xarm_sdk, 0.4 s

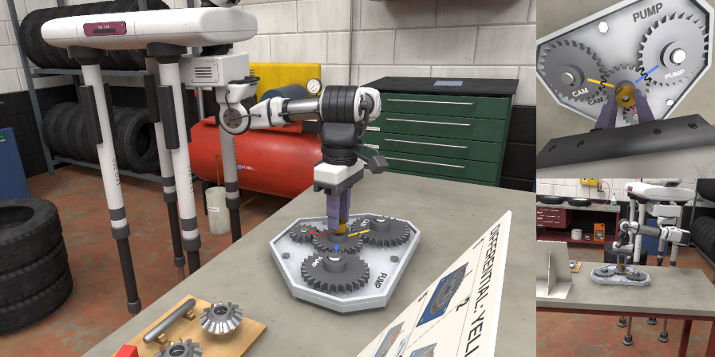R 608 -399 81, 0 0 -100, -32 -95 0, 29. Base. Camera 724 -1100 429, -32 88 -34, 94 33 -4
arm.set_servo_cartesian([608.4, -399.2, 80.8, -180.0, 0.2, -18.4])
arm.set_gripper_position(227)
base.move(0.0, 0.0, 0.0)

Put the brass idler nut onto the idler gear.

arm.set_servo_cartesian([608.8, -398.4, 77.7, -180.2, 0.2, -71.0])
arm.set_gripper_position(0)
base.move(0.0, -0.2, 0.0)
